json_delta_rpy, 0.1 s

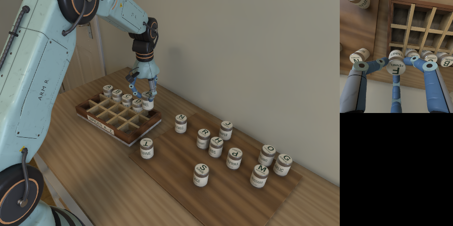R 514 221 138, 1 0 -100, 24 97 0, 38, tips 0 -27 146, 23 13 146, -23 13 146. Base. Camera 26 -410 678, 54 57 -62, 73 -69 1

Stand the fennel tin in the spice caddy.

{"arm": {"position": {"x": 0.3, "y": -0.6, "z": -6.5}, "grip": 0.16}}
